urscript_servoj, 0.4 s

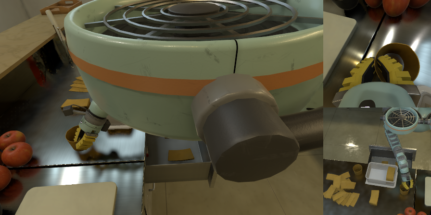R joints -89 25 -13 5 -1 -18 172, 22 586 255, -34 58 -74, 87 50 0, 1. Torso joints 566. Camera -386 303 725, 77 0 -63, -3 -100 -5
servoj([-1.5570, 0.4292, -0.2224, 0.0931, -0.0198, -0.3174, 2.9953])
rq_move(253)
set_torso([0.566])

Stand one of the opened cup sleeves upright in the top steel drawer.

servoj([-1.5503, 0.4300, -0.2307, 0.1163, -0.0289, -0.3484, 3.0036])
rq_move(255)
